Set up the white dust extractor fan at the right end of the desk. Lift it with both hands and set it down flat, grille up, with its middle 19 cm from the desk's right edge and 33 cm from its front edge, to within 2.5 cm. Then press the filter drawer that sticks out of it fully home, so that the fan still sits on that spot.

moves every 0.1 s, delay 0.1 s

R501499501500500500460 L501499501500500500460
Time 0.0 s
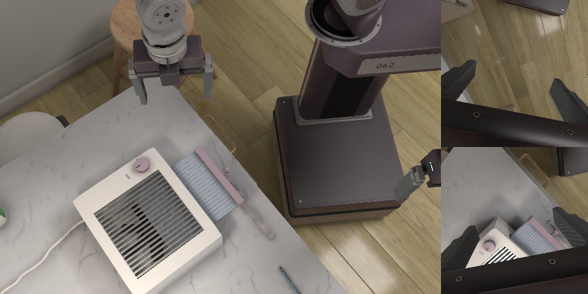C565 R477694367500600500600500508110e525589388 L594701320500600500600500508110e624601366

R499497499498502499460 L497497500501498502460
R496493498496505498460 L491493498503496504460
R492489496493508497460 L483488496506492508460
R489486493489512495460 L475484494508488511460
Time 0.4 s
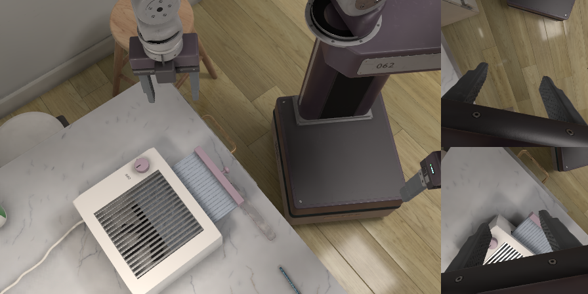C565 R475692366503600494600497502062e524589389 L589698319494600505599505515069e624602365

R485481491486516494460 L468480492510485514460
R482477489483520492467 L461475491512482517461
R480475488481521492500 L457472490514480519500
R479475488481522491500 L455471490514480520500
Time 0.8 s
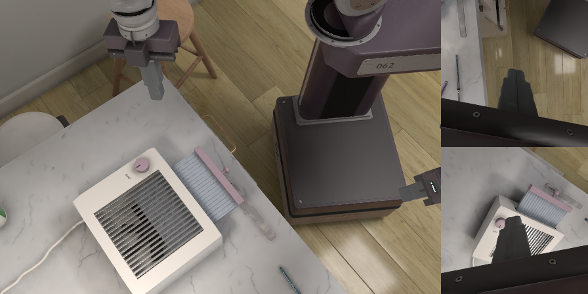C565 R468683362508595470596484477000e519591394 L573688315469594517588521542000e624609358

R478474488481522491500 L455471489514480520500
R479474488481522491500 L455471489514479520500
R479474488480522492500 L455471489514479521500
R479474488480522492500 L456471489514479521500
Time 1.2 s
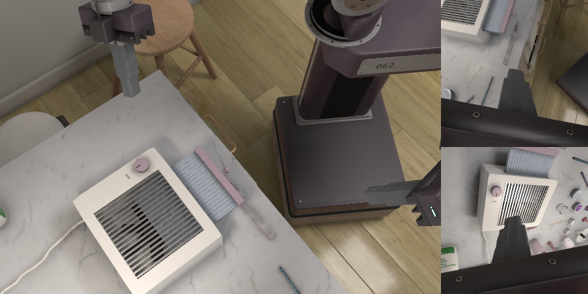C565 R458672356505582442581463455000e514594399 L554676311439577521564531570000e624617353

R480474488481522491500 L456471489515478521500
R479475488481522491500 L455470489515478520500
R479474487480522492500 L455470489514479520500
R479474488480522492500 L455471489514479520500
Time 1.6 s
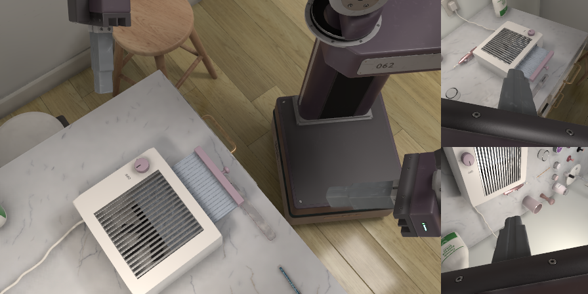C565 R450663352494565424561442446000e513595402 L537665307418555514535528590000e623618353

R479474488481522492500 L455471489514478520500
R480474488481522491500 L455471488514478520500
R482476489482521492500 L460474489513480519500
R484480491485518494500 L466478491511483516500
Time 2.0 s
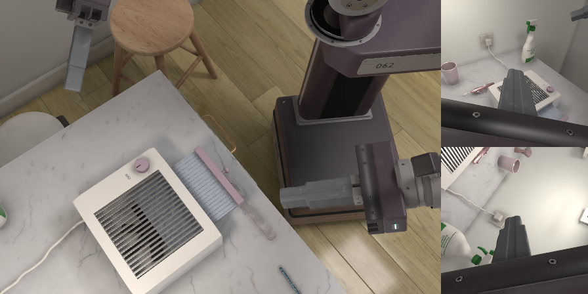C565 R440651346472542414532419451000e516593403 L515652302404526494497510599000e616618357

R488484493489513495500 L474483493508486512500
R491487495491510496500 L481488495506489509500
R496492497494506498500 L489493497504493505500
R499496499 L496497499502497502500
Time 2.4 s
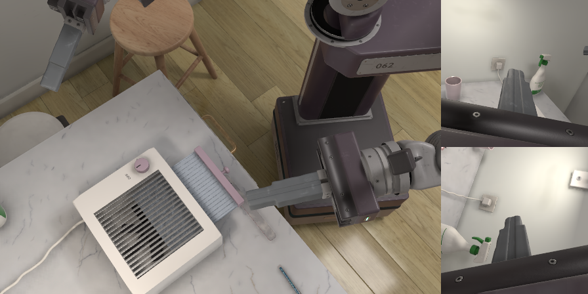C565 R435646343461532414520412458000e517592402 L506647300403514481481499598000e611619360

L501499500
hold
hold
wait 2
R502498501 L502498502
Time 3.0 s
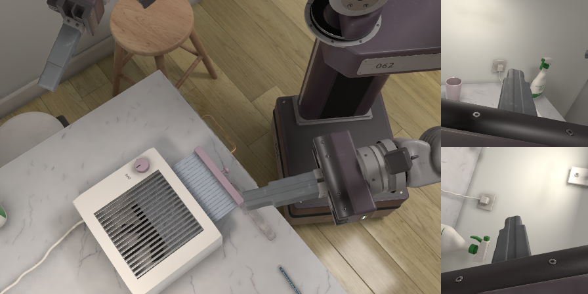C565 R435646343461532414520411458000e517592402 L506647300403514480480498598000e611619360

hold
hold
R502499500
hold
L501500500
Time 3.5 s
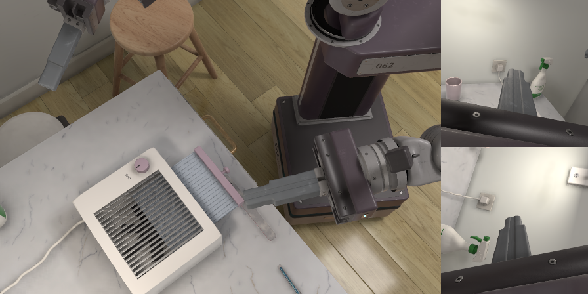C565 R435646343461532414520411458000e518592402 L506646300403514480480498598000e611618360

R501501501 L501502500
R501505501e499507500 L502505501e499507500
R501510500e500512500 L502510501e500512500
R501514500e500516500 L501514501e499517500
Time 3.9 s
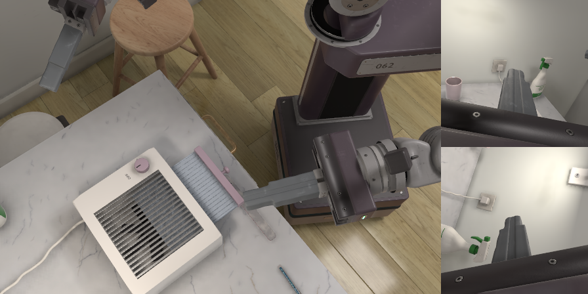C565 R435648343461532414520411458000e517594402 L506648300403514480480498598000e611621360

R501517500e499519500 L501517500e499520500
R501521501e499522500 L501521501e499522500
R501524501e498523500 L501524501e499524499
R501524500e497523500 L501525501e499524499
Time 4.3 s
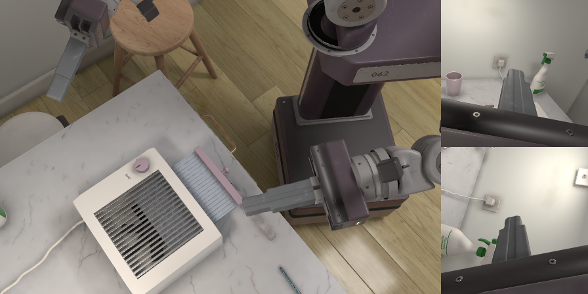C565 R435656343461532414520412458000e517603402 L506657300403514480480498598000e611629360

R501521500e499522500 L501522501e499523500
R501520500e499522500 L501521500e499523500
R502520501e499522500 L502520500e499522500
R501521501e499522500 L502521501e499522500
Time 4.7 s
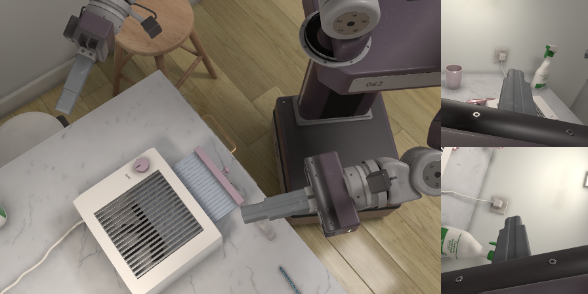C565 R435666343461532414520412458000e517612402 L506667300403514480480498598000e611639360

R501521501e499522500 L501521501e499522500
R501519500e499521500 L501520501e499522500
R501518500e500521500 L501518501e499521500
R501519500e500522500 L501520500e499522500
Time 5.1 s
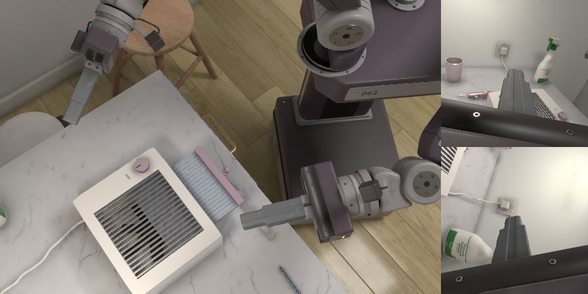C565 R435676343461532414520411458000e517621402 L506676300403514480480498598000e611648360

R501520501e500522500 L501520500e499522500
R501521501e499522500 L501521501e499522500
R501520501e499522500 L501520501e499521500
R501519500e500521500 L501519501e499521500
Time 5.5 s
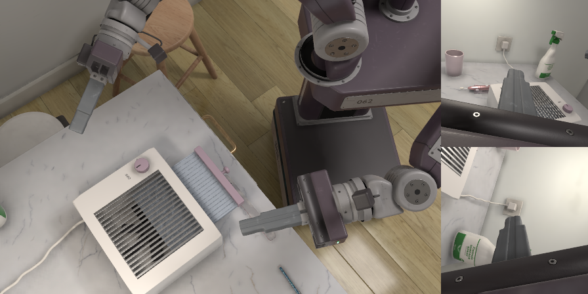C565 R435684343461532414520412458000e517628402 L506684300403514480480498598000e611655360

R501519500e499521500 L501520500e499522500
R501519500e499521500 L502520500e499521500
R501519500e500521500 L502519501e500521500
R501519501e500522500 L501519501e500522500
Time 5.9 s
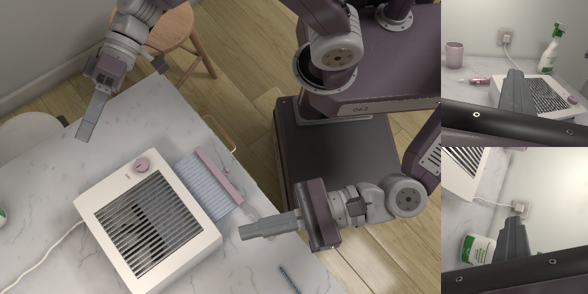C565 R435693343461532414520411458000e517639402 L506694300403514480480498598000e611666360

R501520501e500522500 L501520501e499523500
R501521501e499522500 L501521501e499523500
R501521500e499522500 L501521500e499522500
R501519500e500521500 L501519500e499522500
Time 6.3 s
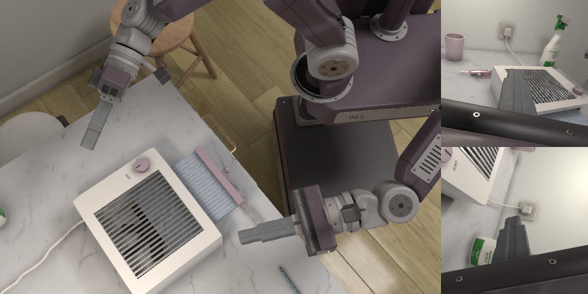C565 R435701343461532414520412458000e517646402 L506702300403514480480498598000e611673360

R501520500e499521500 L501520501e499522500
R501520500e499521500 L501520501e499522500
R501519500e499521500 L501520501e499522500
R501519501e500521500 L501520500e499522500
